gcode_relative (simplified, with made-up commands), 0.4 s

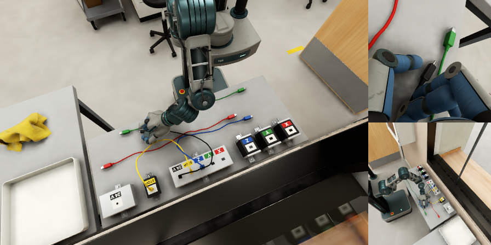R 394 -439 18, -17 -68 -71, -97 25 0, 36, tips 0 -28 157, -17 0 122, 0 27 157, 23 0 94. Base. Camera 692 -316 717, -38 7 -92, 27 96 -4

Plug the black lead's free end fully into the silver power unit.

G91 G1 X0.0 Y-0.1 Z-0.7 A0.0 B0.0 C0.0 S13.1
M100 (thumb) 0.0 15.1 0.1
M100 (middle) 0.0 -11.6 -1.1
